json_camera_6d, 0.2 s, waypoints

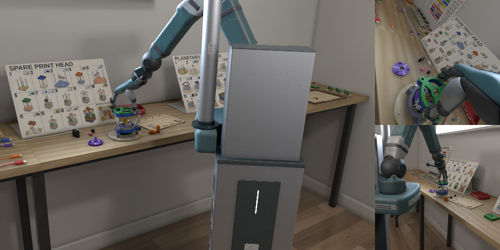R -254 -58 1498, -4 94 33, -92 -17 35, 79, tips 15 0 124, 24 94 126, 7 94 125. Base. Camera 558, 4 -94 -33
{"arm": {"position": [-0.254, -0.058, 1.498], "rotation": [-0.388, 0.286, -0.876, -0.920, -0.165, 0.354], "gripper": 0.079, "thumb": [0.015, 0.000, 0.124], "index": [0.024, 0.094, 0.126], "middle": [0.007, 0.094, 0.125]}, "base": [0.000, 0.000, 0.000]}

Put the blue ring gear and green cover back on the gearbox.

{"arm": {"position": [-0.254, -0.056, 1.500], "rotation": [-0.389, 0.290, -0.875, -0.920, -0.164, 0.355], "gripper": 0.064, "thumb": [0.015, 0.009, 0.125], "index": [0.023, 0.091, 0.126], "middle": [0.007, 0.087, 0.125]}, "base": [0.000, 0.000, 0.000]}
